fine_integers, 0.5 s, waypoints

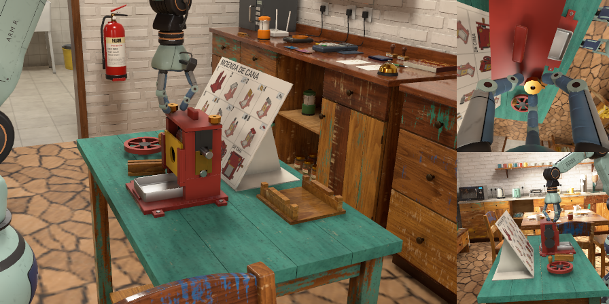R 404 204 211, 0 0 -100, -96 28 0, 36, tips 0 -26 147, 23 13 146, -23 13 147. Base. Camera 27 -997 540, 38 86 -34, 92 -40 2
40399,20377,21086,-18781,25146,25,3594,0,-2588,14660,2279,1269,14632,-2251,1289,14667,0,0,0

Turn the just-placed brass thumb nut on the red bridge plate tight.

40392,20388,21105,-25675,18001,-12,3648,0,-2508,14661,2329,1281,14630,-2249,1344,14676,8,2,0
